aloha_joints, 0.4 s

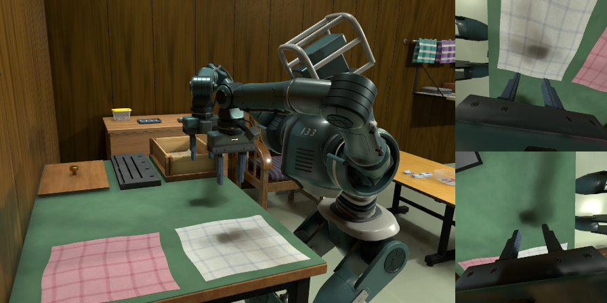R joints 129 34 -106 109 -57 87 -21, 382 -108 145, 0 0 -100, -100 -2 0, 44. L joints 133 33 -110 111 -54 84 -19, 372 108 144, 0 0 -100, 100 2 0, 44. Torso joints 217. Base. Camera 689 949 458, -33 -91 -26, -94 34 2
[2.327, 0.582, -1.919, 1.935, -0.951, 1.463, -0.340, 0.40, 2.255, 0.586, -1.848, 1.897, -0.999, 1.518, -0.372, 0.40, 0.217, 0.000, 0.000, 0.000]

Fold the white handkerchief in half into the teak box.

[2.347, 0.758, -1.981, 2.010, -1.009, 1.496, -0.434, 0.40, 2.227, 0.408, -1.840, 1.823, -0.985, 1.447, -0.291, 0.40, 0.218, 0.000, 0.000, 0.000]
